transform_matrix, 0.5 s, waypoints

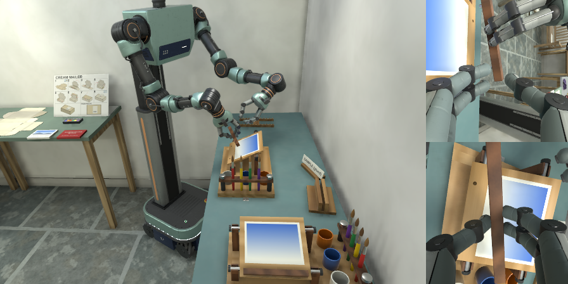R 511 -91 160, 15 47 -87, 64 63 45, 9, tips 0 -13 144, 12 13 146, -12 12 146. L 516 6 206, -37 -73 -58, -58 -30 75, 17, tips 0 18 145, 12 -15 147, -12 -16 146. Base. Camera 1153 -1072 767, -54 69 -48, 81 58 -6
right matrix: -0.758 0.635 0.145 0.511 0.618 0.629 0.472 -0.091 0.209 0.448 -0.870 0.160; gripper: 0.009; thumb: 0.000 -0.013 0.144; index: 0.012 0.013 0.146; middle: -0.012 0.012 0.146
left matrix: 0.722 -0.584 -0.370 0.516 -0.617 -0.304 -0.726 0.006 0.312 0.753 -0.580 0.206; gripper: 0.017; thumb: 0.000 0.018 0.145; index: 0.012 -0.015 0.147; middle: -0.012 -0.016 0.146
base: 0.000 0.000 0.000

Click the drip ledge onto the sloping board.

right matrix: -0.562 0.789 0.247 0.496 0.802 0.448 0.394 -0.106 0.200 0.419 -0.885 0.097; gripper: 0.000; thumb: 0.000 0.016 0.127; index: 0.012 -0.011 0.134; middle: -0.012 -0.013 0.133
left matrix: 0.120 -0.960 -0.252 0.533 -0.762 0.074 -0.643 0.017 0.636 0.269 -0.723 0.169; gripper: 0.013; thumb: 0.000 0.016 0.146; middle: -0.012 -0.015 0.147
